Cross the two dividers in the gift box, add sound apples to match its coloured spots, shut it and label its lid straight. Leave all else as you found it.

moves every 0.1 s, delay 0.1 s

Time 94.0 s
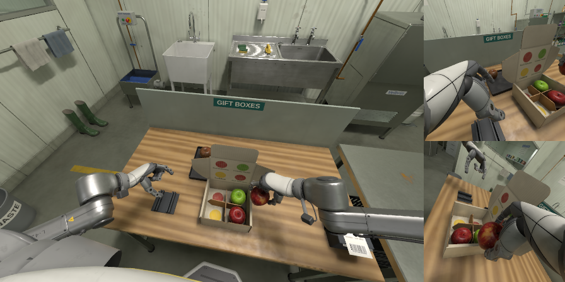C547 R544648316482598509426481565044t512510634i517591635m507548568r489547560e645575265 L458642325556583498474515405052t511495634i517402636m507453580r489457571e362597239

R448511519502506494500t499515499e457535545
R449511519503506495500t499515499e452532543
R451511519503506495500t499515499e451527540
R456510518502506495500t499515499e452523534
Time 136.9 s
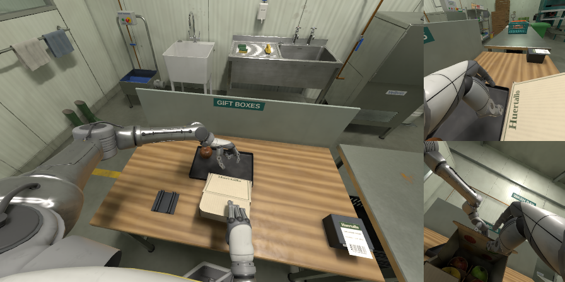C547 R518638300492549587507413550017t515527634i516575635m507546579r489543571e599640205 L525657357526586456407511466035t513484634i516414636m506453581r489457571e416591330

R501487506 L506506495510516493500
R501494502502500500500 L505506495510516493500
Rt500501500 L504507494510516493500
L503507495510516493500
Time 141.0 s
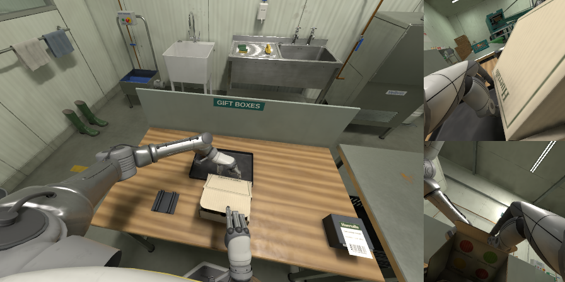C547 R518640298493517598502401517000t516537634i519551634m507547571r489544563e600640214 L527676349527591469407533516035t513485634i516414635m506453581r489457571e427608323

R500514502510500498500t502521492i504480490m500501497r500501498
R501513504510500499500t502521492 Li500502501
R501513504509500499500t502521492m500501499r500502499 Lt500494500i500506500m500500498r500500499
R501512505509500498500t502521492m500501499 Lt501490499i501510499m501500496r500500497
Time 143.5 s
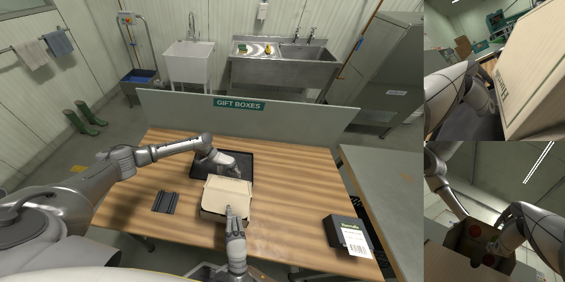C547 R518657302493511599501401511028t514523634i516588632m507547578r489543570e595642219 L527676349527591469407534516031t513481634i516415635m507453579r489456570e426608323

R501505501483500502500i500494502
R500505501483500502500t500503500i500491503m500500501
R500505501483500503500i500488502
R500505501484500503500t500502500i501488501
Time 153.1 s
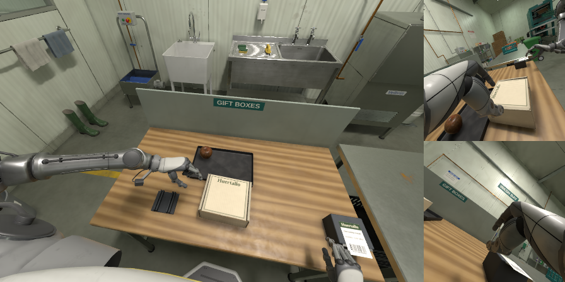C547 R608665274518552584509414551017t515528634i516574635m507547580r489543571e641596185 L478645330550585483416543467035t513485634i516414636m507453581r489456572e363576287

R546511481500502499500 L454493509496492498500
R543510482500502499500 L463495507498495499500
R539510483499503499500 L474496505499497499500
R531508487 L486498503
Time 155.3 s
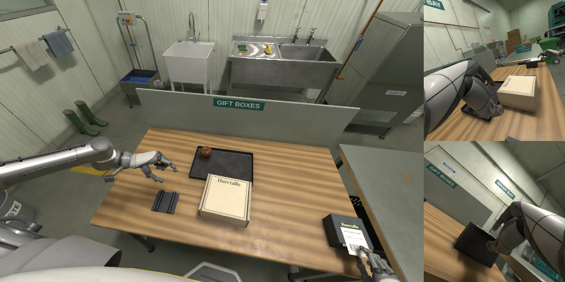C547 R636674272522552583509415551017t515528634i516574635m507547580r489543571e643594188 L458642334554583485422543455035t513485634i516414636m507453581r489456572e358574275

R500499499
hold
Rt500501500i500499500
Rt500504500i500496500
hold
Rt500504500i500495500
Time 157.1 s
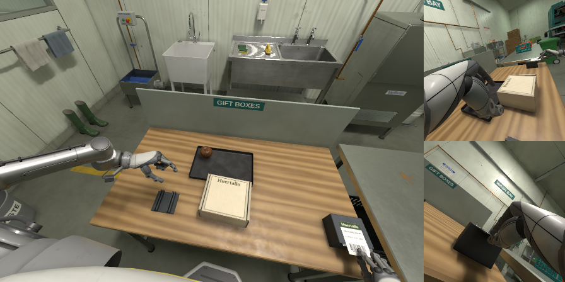C547 R636674272522551583509414550000t517540635i518558636m507547580r489543571e643594188 L458642334554583485422543455035t513485634i516414636m507453581r489456572e358574275

Rt501512495i503485494m500500496r500500497
Rt501513495i502485494
R499500498t501512496m500500497r500500497
R498497495t501511496m500500497r500500497
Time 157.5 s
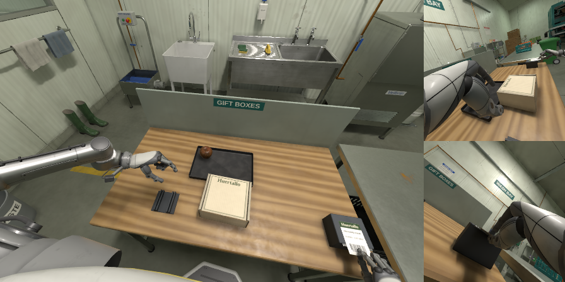C547 R636674272522551583509414550000t517542633i518556636m507547576r489543568e643594188 L458642334554583485422543455035t513485634i516414636m507453581r489456572e358574275

R497493491t501511496m500500497r500500497
R497488486500500500500t501510496m500500497r500500497
R496485481501500499500t500509496m500500497r500501497
R497482483503500499500t500509497m500500497r500501497
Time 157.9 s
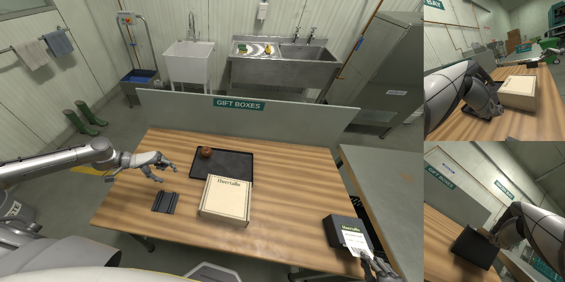C547 R635669268522550583509414550000t517543633i518554635m507547572r489544564e644590185 L458642334554583485422543455035t513485634i516414636m507453581r489456572e358574275

R497480484504500500500t500509497m500500497
R497477486505500499500t500509497m500500497r500501498
R497475486505500499500t500510497m500501498
R497470485507500499500t500510497r500501499
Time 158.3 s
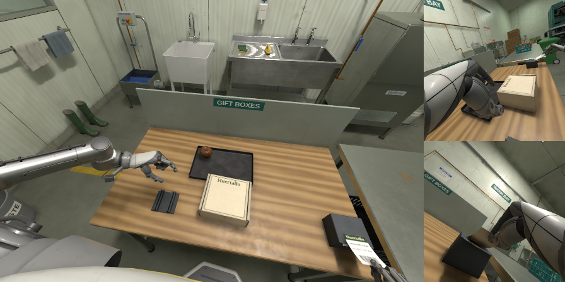C547 R634660262523545586508411545000t517543633i518554635m507548568r489545561e646584181 L458642334554583485422543455035t513485634i516414636m507453581r489456572e358575275

R495467486507500499500t500510497m500501499r500502499
R481475499505501499500t500510497e502494499
R465486513503503499500t500510497e497511502
R455494524502503499500t500510497
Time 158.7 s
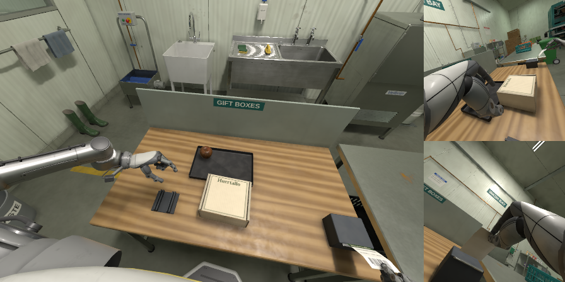C547 R627650262525539588508408539000t517543633i518554635m507549568r489547560e646581180 L458642334554583485422543455035t513485634i516414636m507453581r489456572e358574276

R452498528501502499500t500510496
R451500528t500510496
R451500528501500500500t500510496
R451499528501500500500t500510497
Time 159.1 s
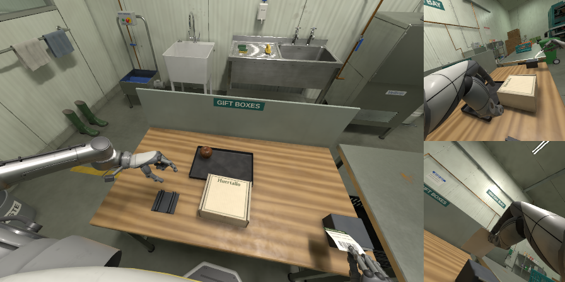C547 R610649272528539588508408538000t517543633i518554635m507549568r489547560e642591181 L459642334554583485422543455035t513485634i516414636m507453581r489456572e358574275

R451498528t500510497
R451498528500500500500t500510497
R451498528t500510496e476539517
R450498527t500510496e473539519
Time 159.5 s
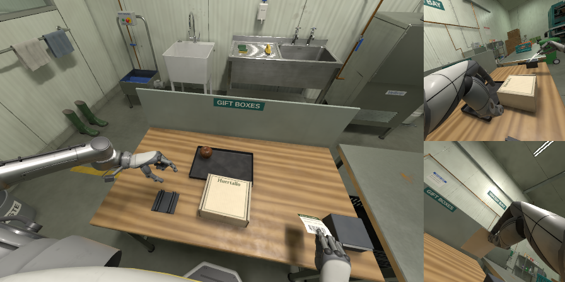C547 R587649285530538588508407537000t517543633i518554635m507549568r489547560e631612187 L459642334554583485422543455035t513485634i516414636m507453581r489456572e358574275

R449498526t500510496e470538520
R450498525t500510497e467537520
R450497525501499500500t500510497e464535522
R449498524t500510497e462533523
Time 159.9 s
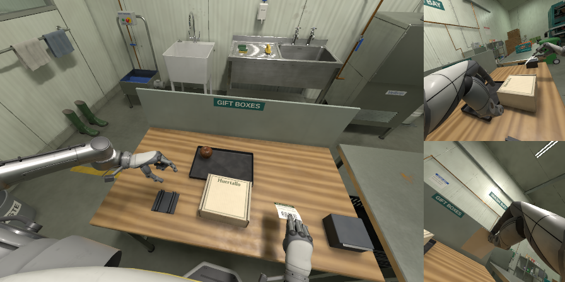C547 R566648296530537588508407537000t517543633i518554635m507549568r489547560e617627195 L459642334554583485422543455035t513485634i516414636m507453581r489456572e358574275

R449498523t500510496e460530524
R449498522t500510496
R449498521501499501500t500510496
R449498521t500510497
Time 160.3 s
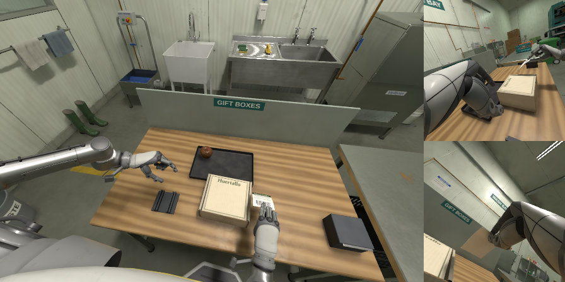C547 R545647306530536588508407536000t517543633i518554635m507549568r489547560e600639204 L459642334554583485422543455035t513485634i516414636m507453581r489456572e358574275

R450498520t500510497
R452498519500498500500t500510497
R456497517t500510496
R466498513t500510496
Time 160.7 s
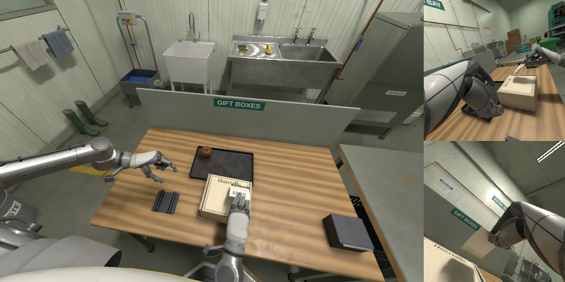C547 R525646314529535589507407535000t517543633i518554635m507549568r489547560e582646213 L459642334554582485422543455035t513485634i516414636m507453581r489456572e359574275

R476498509500499501500t500510496
R488499504t500510497
Rt500510497
Rt500510497
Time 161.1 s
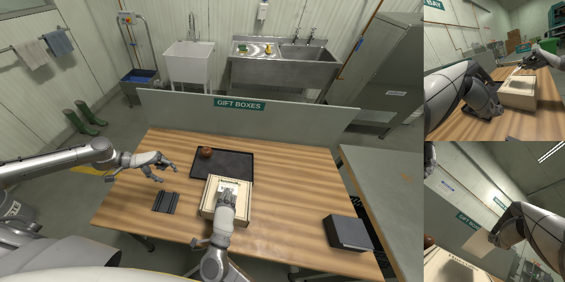C547 R518646317528536589508407535000t517543633i518554635m507549568r489547560e576647217 L459642334554582485422543455035t513485634i516414636m507453581r489456572e359574275

Rt500510496
Rt500510496
Rt500510496
Rt500510497
R502500498t500510497
Rt500510497
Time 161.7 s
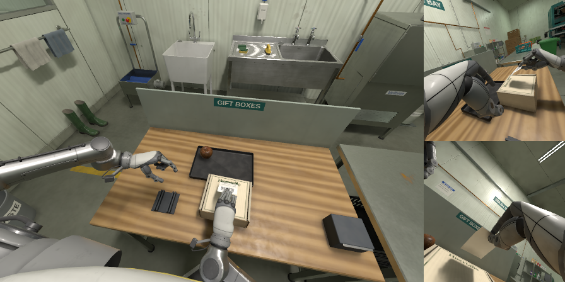C547 R518646317528536589508407535000t517543633i518554635m507549568r489547560e576647217 L459642334554582485422543455035t513485634i516414636m507453581r489456572e359574275

Rt500510496
Rt500510496
Rt500510496
R500502499t500510497
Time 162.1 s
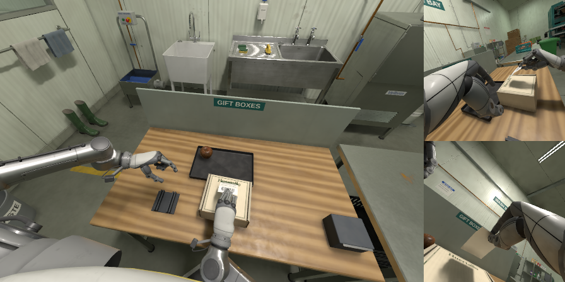C547 R518646317528536589508407535000t517543633i518554635m507549568r489547560e576647216 L459642334554582485422543455035t513485634i516414636m507453581r489456572e359574275

R500507498501501501500t500510497
R500510497501501502500t500510497
R500511496t500510496
R500509497500501501500t500510496
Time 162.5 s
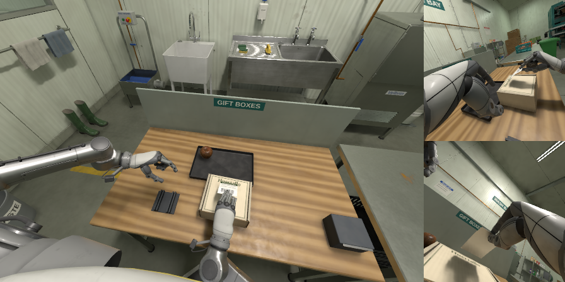C547 R518650316528535589510406534000t517543633i518554635m507549568r489547560e575647216 L459642334554582485422543455035t513485634i516414636m507453581r489456572e359574275

R501504498t500510496
Rt500510497
Rt500510497
Rt500510497
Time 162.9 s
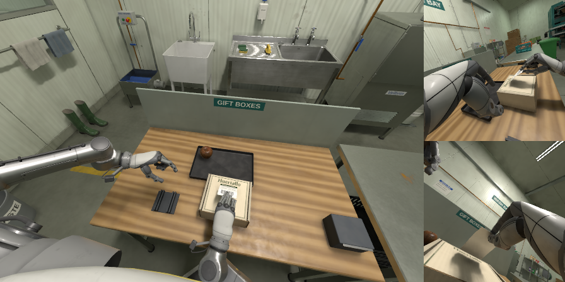C547 R518651316528536589510407534000t517543633i518554635m507549568r489547560e575647216 L459642334554582485422543455035t513485634i516414636m507453581r489456572e359574275

R501501499t500510496
R501505499500500501500t500510496
R501508498t500510496
R500509495t500510497
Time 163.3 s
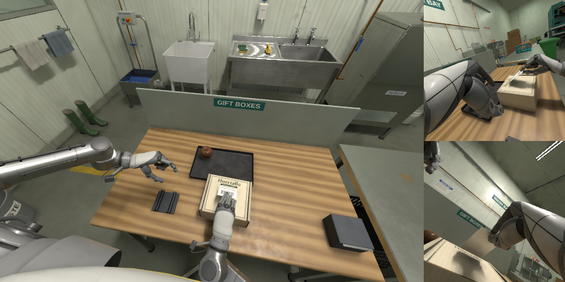C547 R518653316528536589511407534000t517543633i518554635m507549568r489547560e574647216 L459642334554582485422543455035t513485634i516414636m507453581r489456572e359574275

R499510494499500501500t500510497
R499511493498500501500t500510497
R499511493497500501500t500510496
R500512494497500501500t500510496
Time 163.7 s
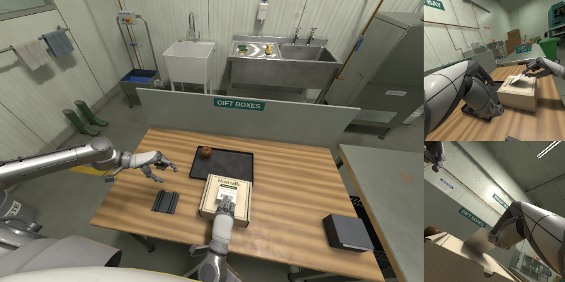C547 R518658314528538588512408536000t517543633i518554635m507549568r489547560e574647215 L459642334554582485422543455035t513485634i516414636m507453581r489456572e359574275

R500512495496500501500t499510496
R500511496496500501500t499510497
R500510496495500501500t499510497
R500509497495500501500t499510497
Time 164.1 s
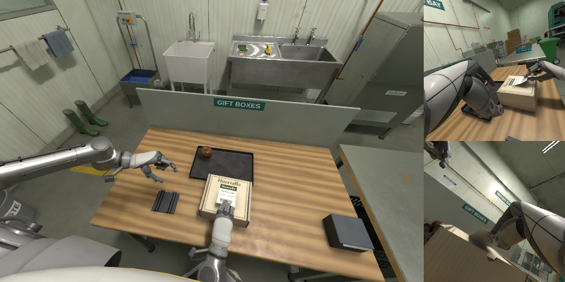C547 R517664312527544586513410542000t517542633i518554635m507549568r489547560e573647213 L459642334554582485422543455035t513485634i516414636m507453581r489456572e359574275

R501507498t500510496
R501503498t500510496
R501500498499500500500t499510496
Rt499510497
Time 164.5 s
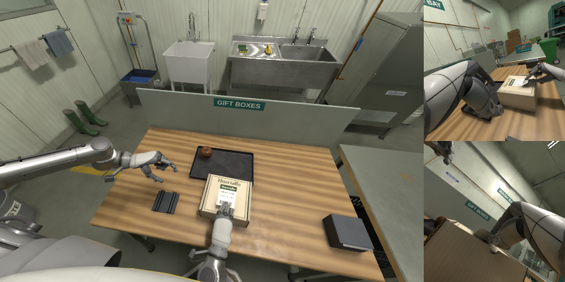C547 R517666312527547584514412545000t517542633i518554635m507549568r489547560e572647212 L459642334554582485422543455035t513485634i516414636m507453581r489456572e359574275

Rt499510497
R501498500496500501500t500505499i501494498
R501496502489500503500t500500499i500499500
R502495504483500504500t500499500i500501500
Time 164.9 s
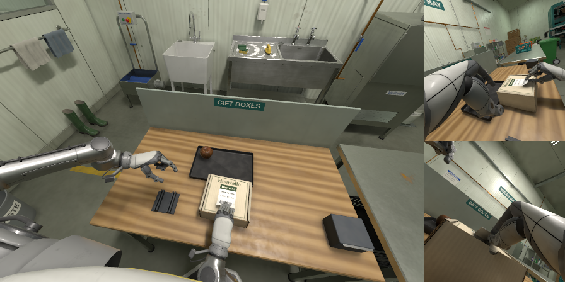C547 R517665312526553580515415551000t517542633i518555635m507549568r489547560e572647210 L459642334554582485422543455035t513485634i516414636m507453581r489456572e359574275

R502495505481500505500e490500488
R502496506480500505500t500499500i500501500e486500490
R502496506480500505500t500499500i500503500e482500492
R502497506480500504500t499495500i499509500m500500501
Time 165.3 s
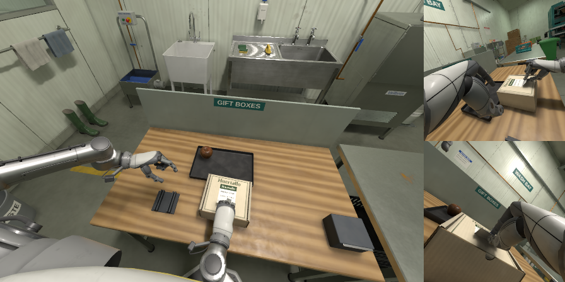C547 R518665315521576562520435573000t517540633i518554635m507549567r489547560e566647205 L459642334554582485422543455035t513485634i516414636m507453581r489456572e359574275

R502498507481500504500t498489500i497519499m500499506r500498505
R502499508481500504500t497483500i497524499
R503499508481500504500t497478500i499516500m500499508r500499506
R503500508481500505500t497479500i500509501m499501504r500499506e482500521
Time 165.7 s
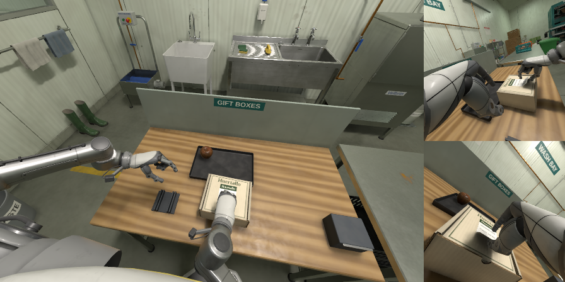C547 R518665317517590541523456587017t515528633i516574635m507548573r489545565e558647206 L459642334554582485422543455035t513485634i516414636m507453581r489456572e359574276

R503500507481500505500t497479499i501507501m499501504r500499505e495501534
R502501506480500504500t497480498i500509500m500500502r500499504e503501542
R502502506480500504500t498482498i500510500m500500502e506500546
R501504507480500504500t498485498i500510500m500499502e508498546
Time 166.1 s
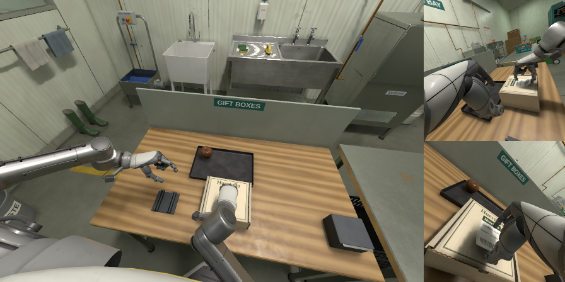C547 R518667319510599511525487596050t511501632i516586635m507548578r489544571e556647221 L459642334554583485422543455035t513485634i516414636m507453581r489456572e359574275

R501505506480500505500t499491499m500499502e509496546
R501503504484500504500t500496500e509495537
R501503499490500502500t499499501i500499500e508497523
R501505497494500501500t500510502i501495500m500500499r500500499
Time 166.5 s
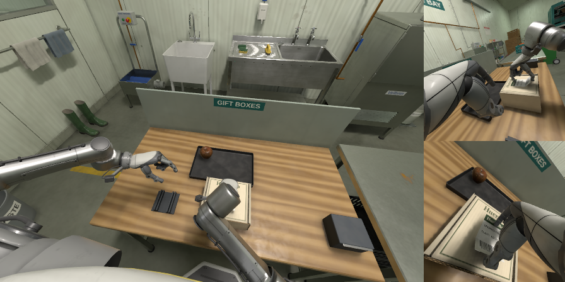C547 R518667321505599491525507597058t510494632i515591635m507547580r489544571e559646234 L459642334554583485422543455035t513485634i516414636m507453581r489456572e358574275

R501505497496500501500t501519503i502489500m500500496r500500497
R501505496496501501500t501520502i502485500
R500505495495501501500t500513500i502486500m500500497r500500497
R500504494495500501500t499507499i501492500m500500497r500500497
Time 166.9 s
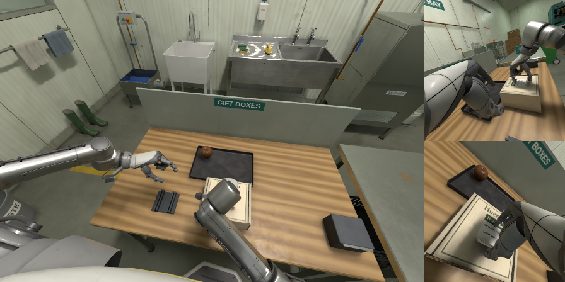C547 R518667320504599488525511596037t512513635i516586635m507547576r489544569e560646237 L459642334554582485422543455035t513485634i516414636m507453581r489456572e359574275

R500504495496500501500t500504499i501499500m500500497r500500497
R501503495496500501500t499500500i500503501m500500497r500500497
R501503495t499497500i501505501m500500497r500501497
R501503496497500500500t499496500m500501498
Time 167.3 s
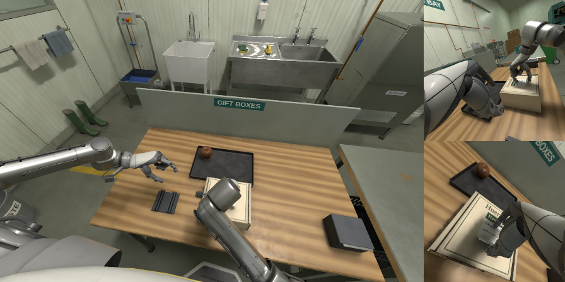C547 R518666319503599483525515596033t513516634i516585635m507547572r489544564e559645237 L459642334554582485422543455035t513485634i516414636m507453581r489456572e359574275

Rt499496500i500504500m500501500r500501500
Rt499497500i500504500m500500503r500500502
Rt499497500i500504500r500499503
Rm500499503r500499503
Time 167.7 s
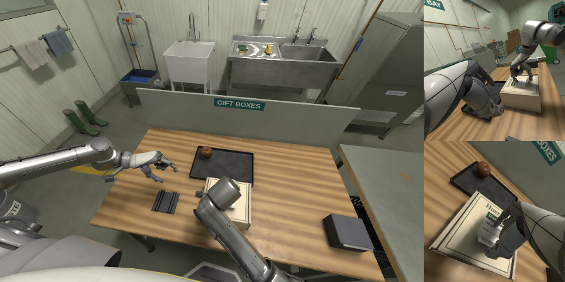C547 R518666318504598482525516596039t512512634i516587635m507547574r489545565e558645238 L459642334554582485422543455035t513485634i516414636m507453581r489456572e359574275

R501504497t499498500i500505501m500500502r500499503
R500505496500501500500t499496500i500508501m500500503r500500503
R500505495501501500500t499493499i500511500m500500504r500500504
R501505494501500500500t499493500i500511500m500500504
